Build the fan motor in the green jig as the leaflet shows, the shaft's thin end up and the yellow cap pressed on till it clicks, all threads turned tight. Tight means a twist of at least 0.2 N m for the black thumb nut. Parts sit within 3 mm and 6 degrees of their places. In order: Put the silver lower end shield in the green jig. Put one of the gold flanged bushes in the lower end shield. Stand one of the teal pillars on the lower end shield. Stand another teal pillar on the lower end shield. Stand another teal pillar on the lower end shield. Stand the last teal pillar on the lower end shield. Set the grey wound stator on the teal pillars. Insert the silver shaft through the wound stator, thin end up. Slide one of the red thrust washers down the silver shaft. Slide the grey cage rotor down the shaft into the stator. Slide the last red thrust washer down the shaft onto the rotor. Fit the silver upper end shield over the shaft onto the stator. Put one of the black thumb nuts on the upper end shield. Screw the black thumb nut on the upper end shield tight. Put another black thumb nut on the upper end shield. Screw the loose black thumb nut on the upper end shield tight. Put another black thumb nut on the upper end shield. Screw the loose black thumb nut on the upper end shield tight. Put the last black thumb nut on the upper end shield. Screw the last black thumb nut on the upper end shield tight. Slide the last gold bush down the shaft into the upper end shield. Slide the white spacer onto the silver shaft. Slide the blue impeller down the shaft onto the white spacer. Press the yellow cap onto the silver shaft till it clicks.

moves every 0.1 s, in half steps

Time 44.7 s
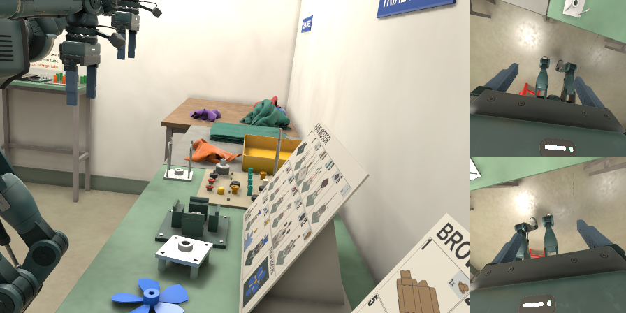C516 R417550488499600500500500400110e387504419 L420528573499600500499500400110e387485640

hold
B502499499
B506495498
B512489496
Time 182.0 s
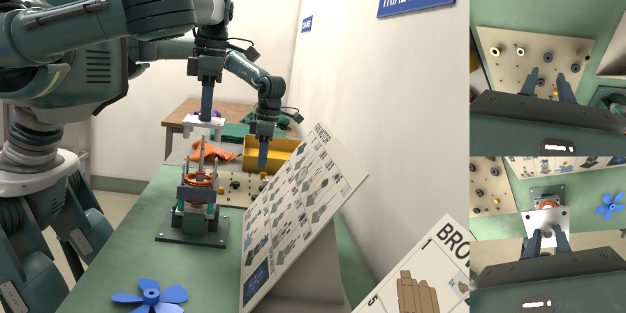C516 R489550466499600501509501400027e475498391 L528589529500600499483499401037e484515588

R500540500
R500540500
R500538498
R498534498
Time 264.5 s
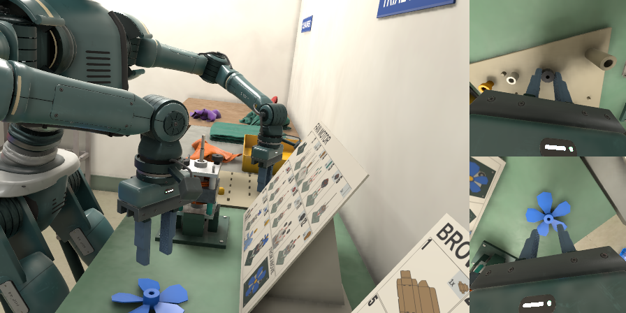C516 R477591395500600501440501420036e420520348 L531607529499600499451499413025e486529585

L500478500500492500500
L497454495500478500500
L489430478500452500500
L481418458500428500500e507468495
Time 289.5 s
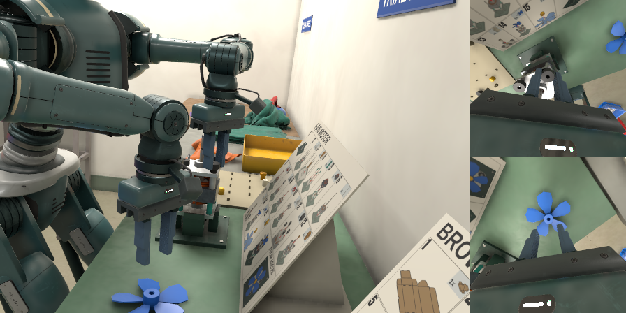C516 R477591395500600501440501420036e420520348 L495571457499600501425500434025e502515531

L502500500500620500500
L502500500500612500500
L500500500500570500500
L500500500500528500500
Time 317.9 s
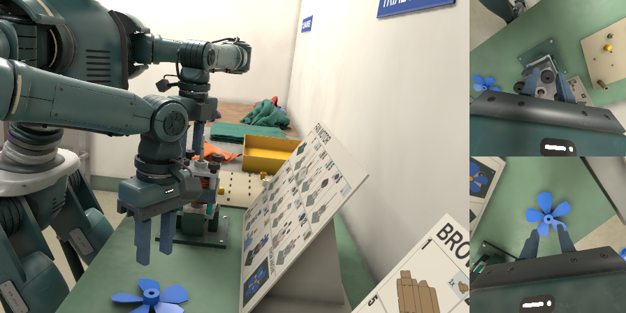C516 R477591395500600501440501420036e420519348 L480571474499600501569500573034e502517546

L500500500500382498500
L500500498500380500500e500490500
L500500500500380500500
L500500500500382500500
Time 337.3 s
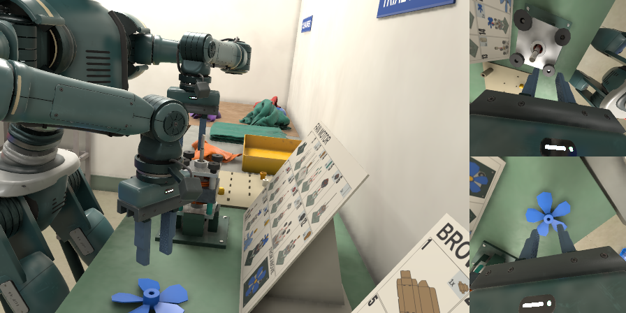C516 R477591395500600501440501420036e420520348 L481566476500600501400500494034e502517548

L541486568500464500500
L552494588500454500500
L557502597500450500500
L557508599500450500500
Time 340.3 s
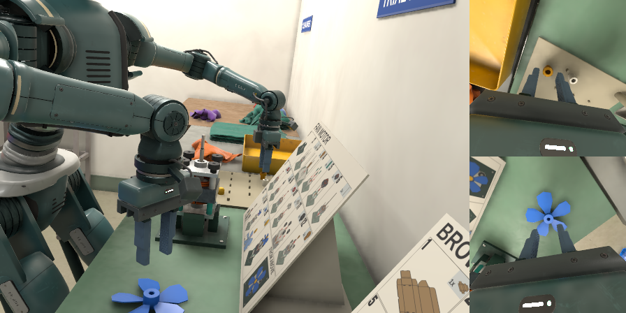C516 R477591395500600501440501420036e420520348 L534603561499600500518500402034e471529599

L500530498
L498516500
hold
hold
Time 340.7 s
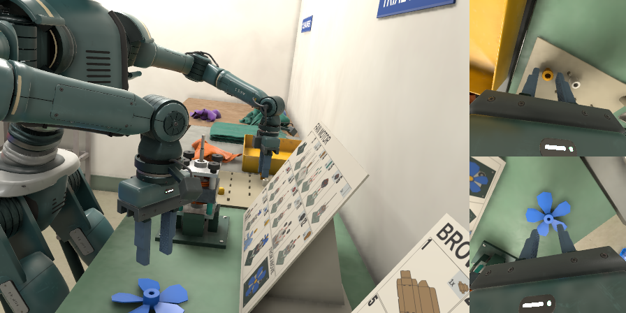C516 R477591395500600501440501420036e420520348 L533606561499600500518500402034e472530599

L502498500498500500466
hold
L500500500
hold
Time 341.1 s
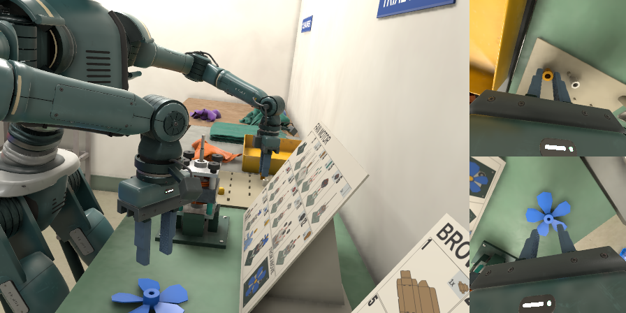C516 R477591395500600501440501420036e420520348 L534606561499600499518499402021e471530599

hold
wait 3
L500480500
L499456496
L491430480e497470508
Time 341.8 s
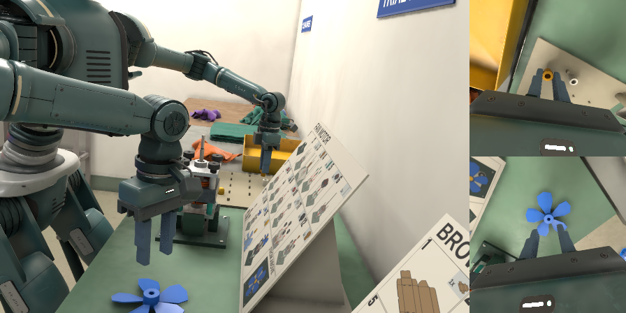C516 R477591395500600501440501420036e420520348 L534603561499600499518499402020e471529600

L484418465
L476416447
L470424436
L467430428
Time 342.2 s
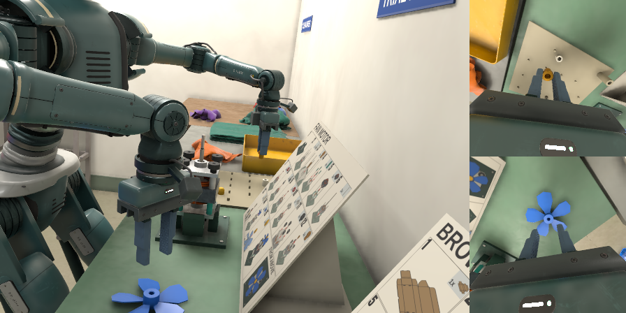C516 R477591395500600501440501420036e420520348 L529586553499600499518499402020e471523600

L464436423
L463440419
L463446419
L461448415
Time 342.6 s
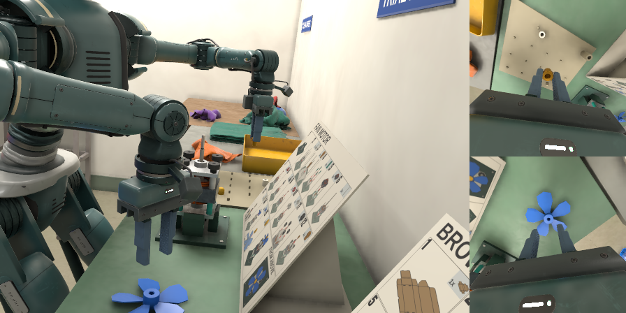C516 R477591395500600501440501420036e420520348 L521571534499600499518500402020e477520596

L460450414
L460452412
L460456412
L460456412e544474440
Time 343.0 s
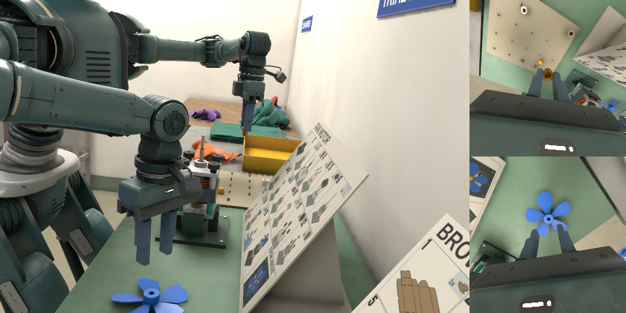C516 R477591395500600501440501420036e420520348 L513562518499600500518500402020e486517586

L458458412e544472432
L458460410e543472426
L458462410e540474419
L459464408e534472416
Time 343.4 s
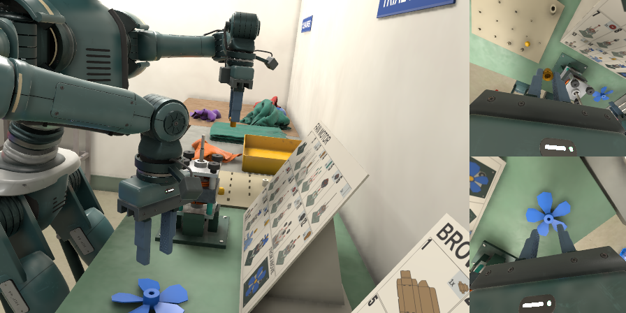C516 R477591395500600501440501420036e420519348 L503552497499600500518500402020e495511571

L456466410e528474415
L457466408e523472409
L458470410e517472410
L461478417e510474415
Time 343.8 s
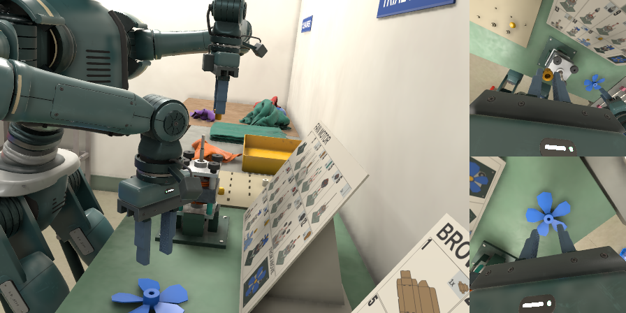C516 R477591395500600501440501420036e420519348 L494545477499600500518500402020e500505551

L467484430
L476494447
L483504467
L492516485
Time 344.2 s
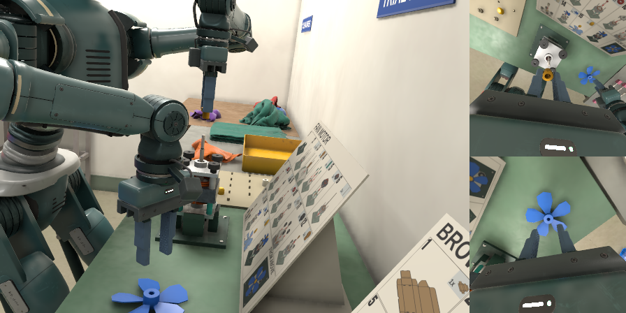C516 R477591395500600501440501420036e420519348 L488544466499600500518500402020e501502539

L499522496
L500516500
hold
hold
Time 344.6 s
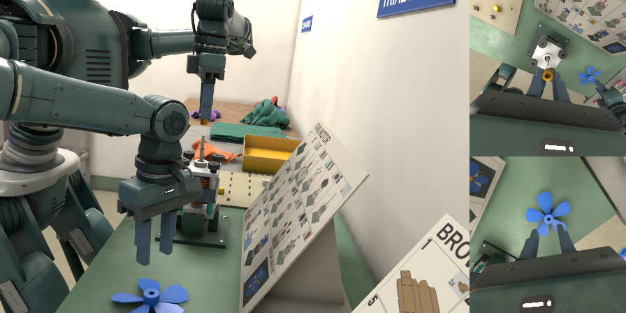C516 R477591395500600501440501420036e420519348 L488547465499600500518500402020e501504539

hold
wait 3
L502516500
L504530503
L504534503
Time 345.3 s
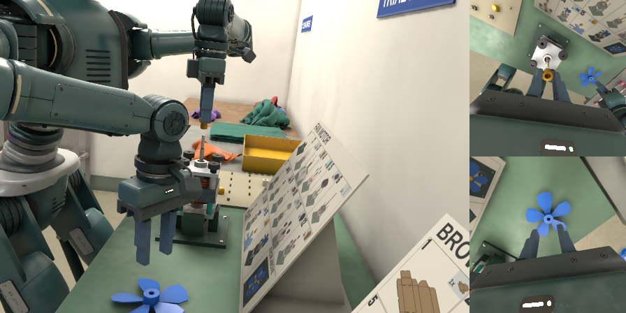C516 R477591395500600501440501420036e420519348 L488550465499600500518500402020e502506539

L502530500
L500532500
L498538500
L498542500
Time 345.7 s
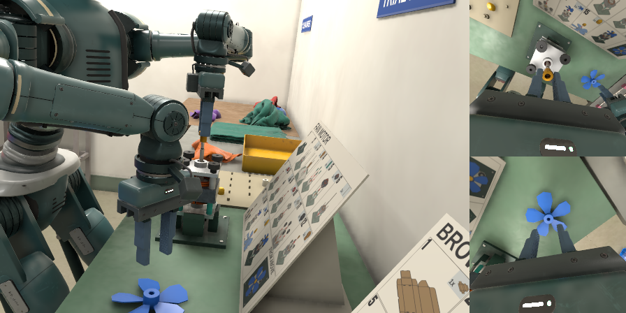C516 R477591395500600501440501420036e420519348 L488556465499600500518500402020e502509539

L500544500
L500546500
L500544500
L500536500
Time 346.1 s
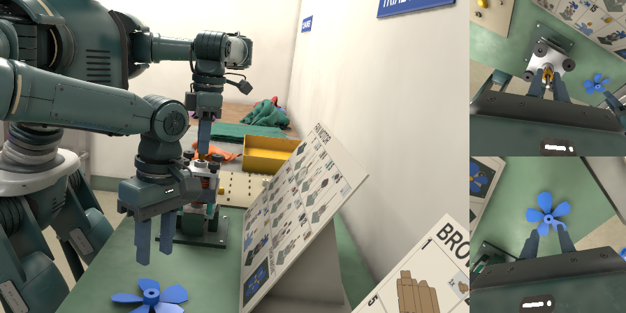C516 R477591395500600501440501420036e420519348 L488567465499600500518500402020e502515540

L500526500
L500514502
hold
L500504500
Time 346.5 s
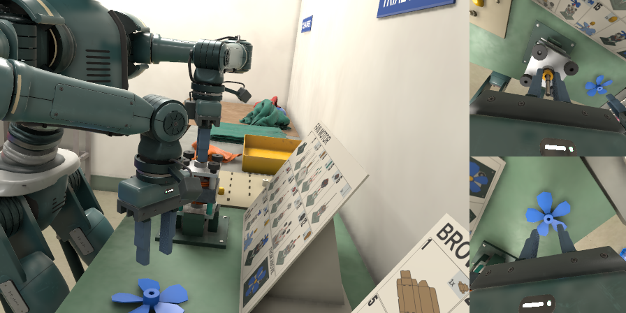C516 R477591395500600501440501420036e420519348 L488570465499600499518499402020e502516540

L500504500502500502500
hold
hold
L500500500
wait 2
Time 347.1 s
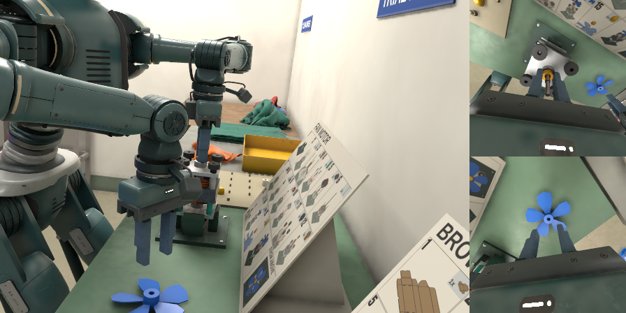C516 R477591395500600501440501420036e420519348 L488570465498600500518500402020e502516540

hold
L500500500500500500510
hold
hold
hold
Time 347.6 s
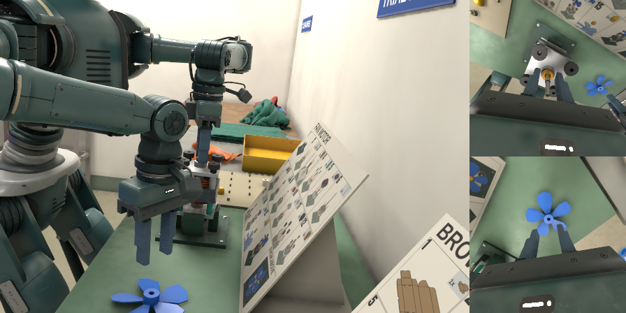C516 R477591395500600501440501420036e420519348 L488570465498600500518500402030e502516540

L500498500
L500484500
L500464500
L500444500
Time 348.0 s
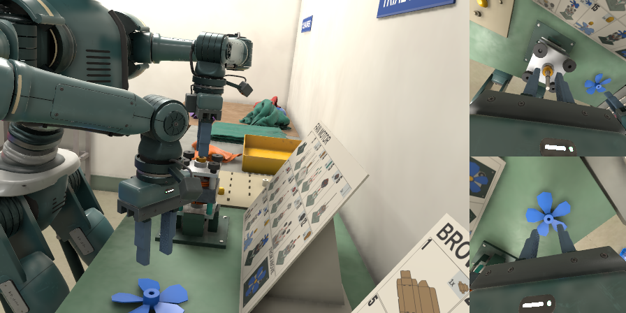C516 R477591395500600501440501420036e420519348 L488565465498600500518500402030e502515540

L500434500
L504440503
L507456509500498500500
L519474532500496500500
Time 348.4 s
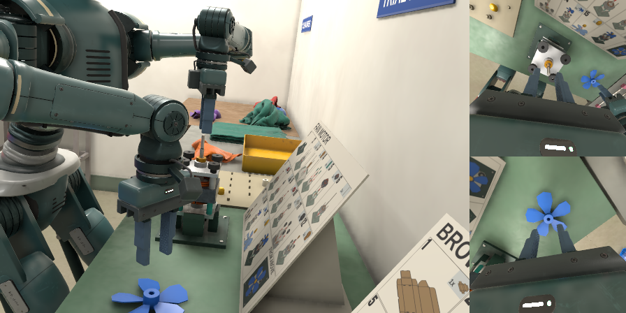C516 R477591395500600501440501420036e420519348 L489554467498600500519500402030e502508540

L531488556500494500500
L542498576500492500500
L548508587500490500500
L552516590500490498500
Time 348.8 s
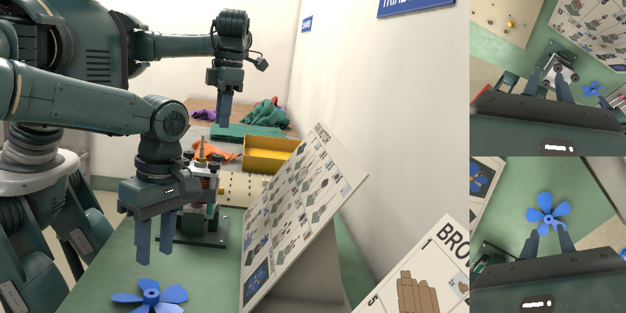C516 R477591395500600501440501420036e420519348 L497553481498600499524500403030e500510556

L550522589500490500500
L550526589502490500500
L550530589502490500500
L550532589502490498500
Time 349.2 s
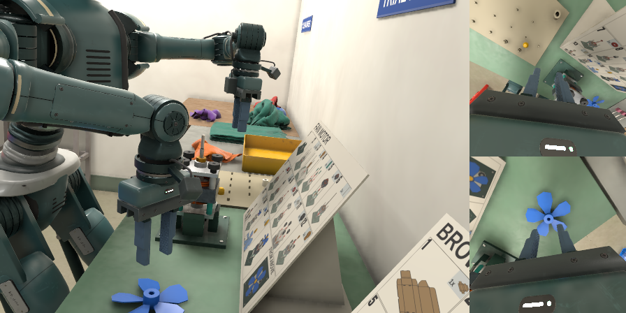C516 R477591395500600501440501420036e420519348 L509560502498600500532500405030e494514573

L550534589500490498500e460512568
L548538587500490500500
L549540585500492500500
L547544583502492500500
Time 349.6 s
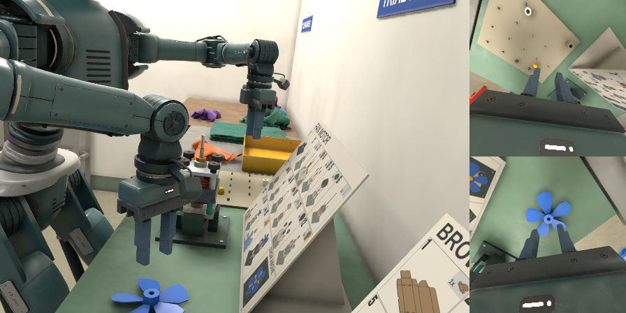C516 R477591395500600501440501420036e420519348 L520568521499600499538500408030e486518586

L547548583502490498500
L545552581500490498500
L542556576500490500500
L539564569500490500500
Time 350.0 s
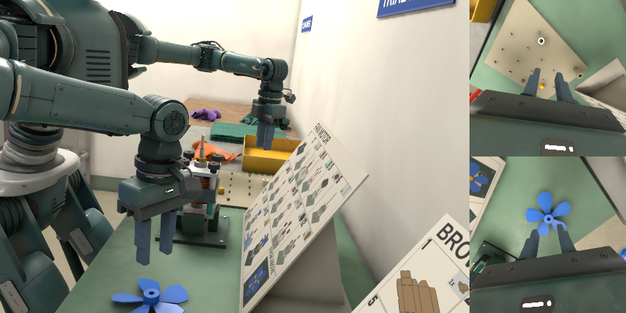C516 R477591395500600501440501420036e420519348 L529579537499600499545500411030e480522593

L536572563500490498500
L527574547500492498500
L515570531502494498500
L508556513502496500500
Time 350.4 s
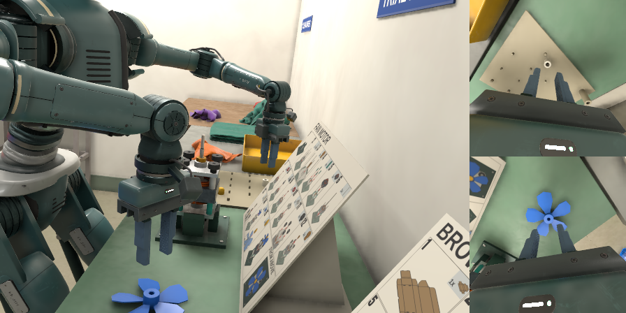C516 R477591395500600501440501420036e420519348 L534595546499600500550500413030e478527594

L504538503500498500500
L500518500
hold
L500500500
hold
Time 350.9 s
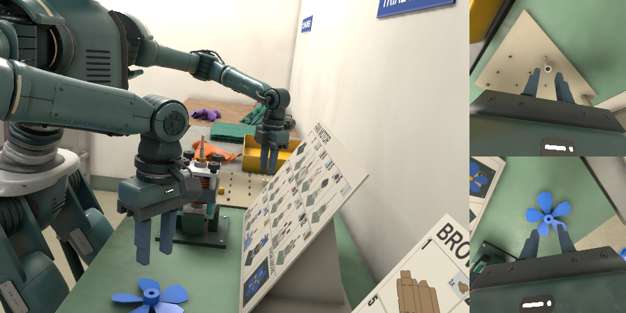C516 R477591395500600501440501420036e420519348 L534598546499600500551500414030e478528594

hold
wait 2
L498520498
L498538498e503504496
L498542500
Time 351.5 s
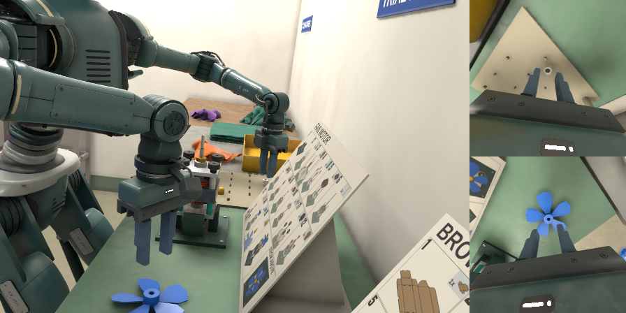C516 R477591395500600501440501420036e420520348 L534602546499600500551500414030e478529593

L500530500
L500518500
hold
L500500500
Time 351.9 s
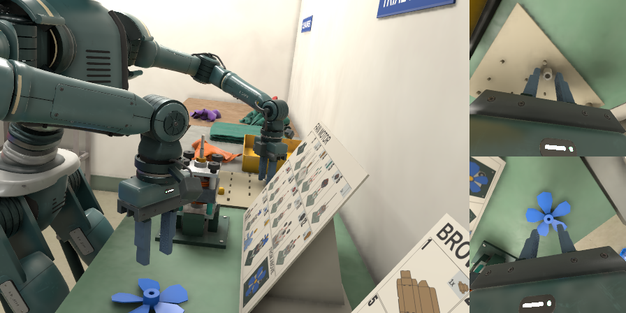C516 R477591395500600501440501420036e420520348 L534607546499600500551500414030e479530592

L500500500498500498470
hold
L500500500500500500500
hold
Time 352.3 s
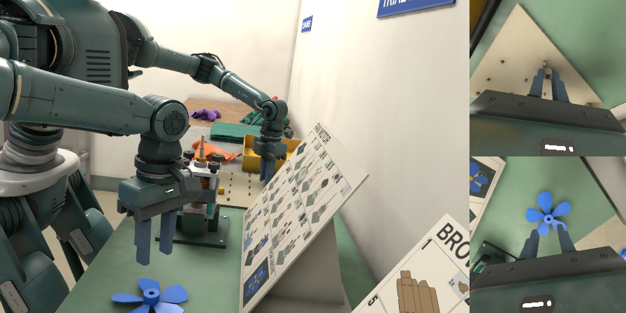C516 R477591395500600501440501420036e420520348 L534607546500600499551499414017e478530593

hold
hold
L500478500
L498454498
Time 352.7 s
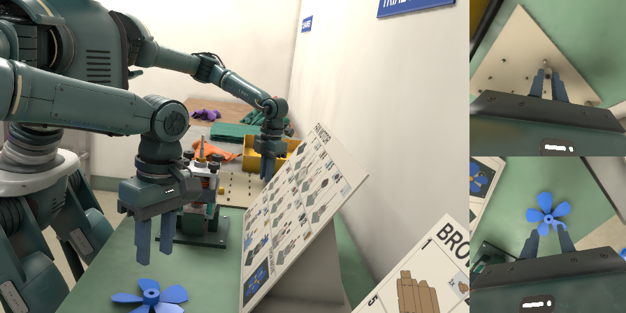C516 R477591395500600501440501420036e420520348 L534604546500600499551499414017e478530593

L490430484
L481418468
L475414453
L469418442
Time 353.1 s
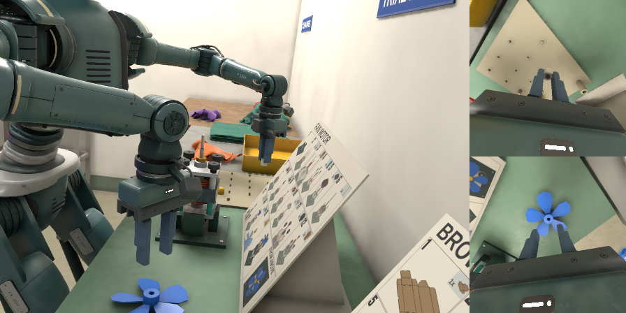C516 R477591395500600501440501420036e420520348 L531589540500600499551499414017e478525594

L464426435
L461432429
L458436424
L456440422
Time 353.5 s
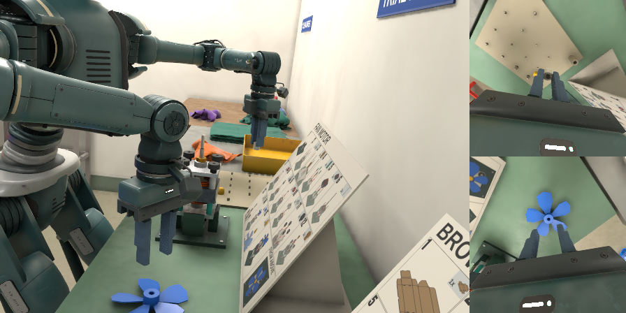C516 R477591395500600501440501420036e420520348 L522573525500600500550500414017e483521590

L456444422e533474461
Re504494501 L457446420e534472453
L455448417e537476445
Re498506500 L455452419e536478439
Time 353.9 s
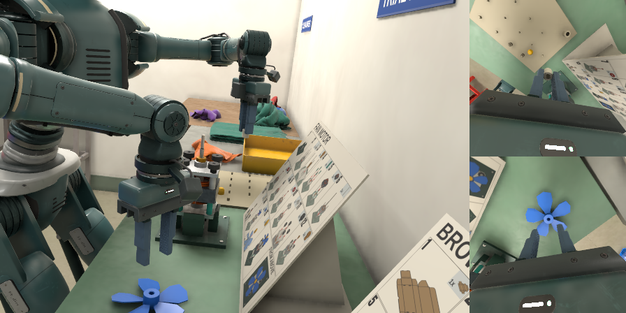C516 R477591395500600501440501420036e420518348 L512560506500600500550500414017e490516580

L453452417e535474433
L453456415e532470428
L454456413
L451460415
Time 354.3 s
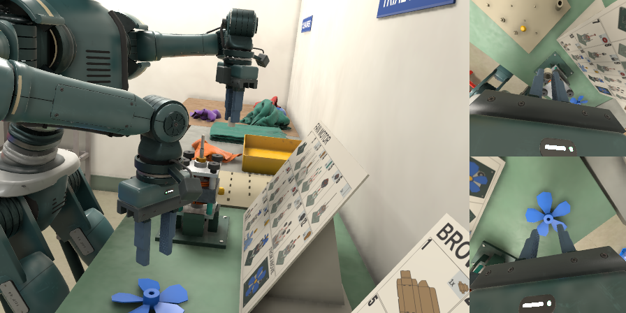C516 R477591395500600501440501420036e420520348 L501551488500600500550500414017e497509565

L452460413
L451466415
L456472422
L462480433
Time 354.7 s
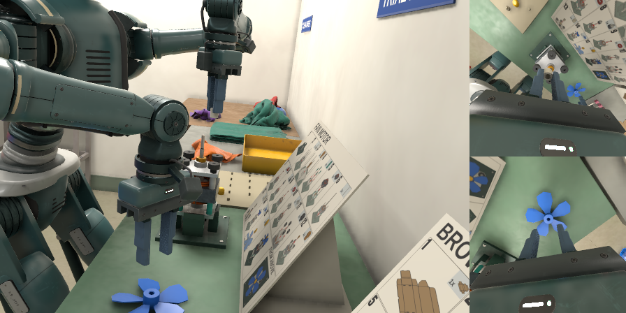C516 R477591395500600501440501420036e420519348 L492544471500600501550501414017e501503546

L474492451
L483504467
L492516485
L497522495
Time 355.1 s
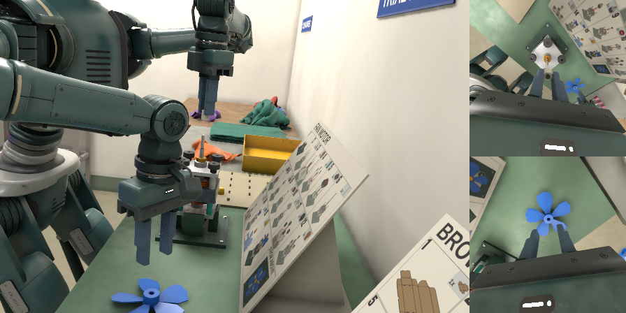C516 R477591395500600501440501420036e420519348 L488546465500600500550500414017e501503538

L500516502
hold
L500500500
hold
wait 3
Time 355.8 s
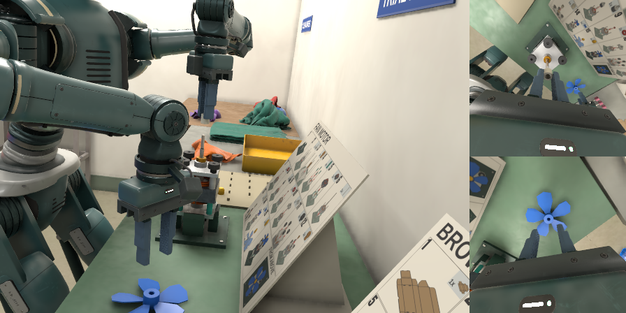C516 R477591395500600501440501420036e420519348 L488547465500600500550500414017e501504539

L500516500
L498532500500500502500
L498536500
L500532500
